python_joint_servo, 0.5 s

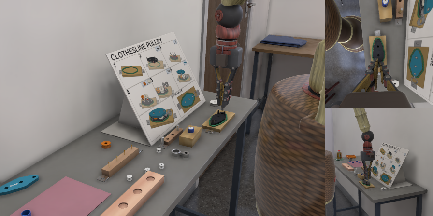R joints 7 9 47 107 1 18 -121, 432 -49 849, -1 0 -100, 92 38 -1, 5. Torso joints 266. Camera -269 751 1264, 73 -57 -39, -61 -79 0
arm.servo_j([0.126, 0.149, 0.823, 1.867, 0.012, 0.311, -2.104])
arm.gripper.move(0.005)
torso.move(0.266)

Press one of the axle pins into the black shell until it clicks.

arm.servo_j([0.126, 0.160, 0.831, 1.862, 0.009, 0.296, -2.101])
arm.gripper.move(0.000)
